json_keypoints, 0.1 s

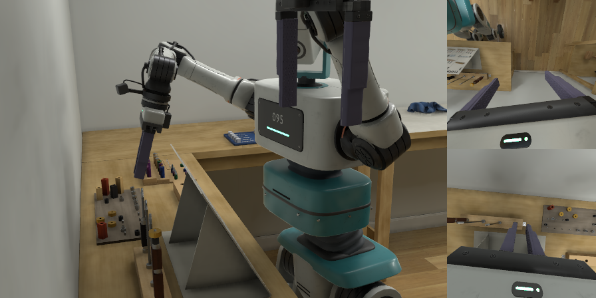R 444 -167 243, 26 -6 -96, -24 -97 0, 25. L 383 487 508, 0 0 -100, 0 100 0, 128. Base. Camera 770 1033 635, -41 -87 -27, -90 43 -2
{"right": {"points": [412.3, -159.7, 359.0, 449.2, -145.4, 243.6, 438.2, -188.8, 243.4]}, "left": {"points": [382.8, 486.5, 627.7, 383.1, 560.6, 507.8, 382.8, 412.7, 507.6]}, "base": [0.0, 0.0, 0.000]}

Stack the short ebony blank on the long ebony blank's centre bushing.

{"right": {"points": [409.0, -208.0, 354.0, 447.3, -198.0, 238.6, 431.5, -239.8, 238.4]}, "left": {"points": [383.0, 485.0, 628.2, 383.3, 559.3, 508.4, 383.0, 411.3, 508.1]}, "base": [-0.1, 0.0, 0.000]}
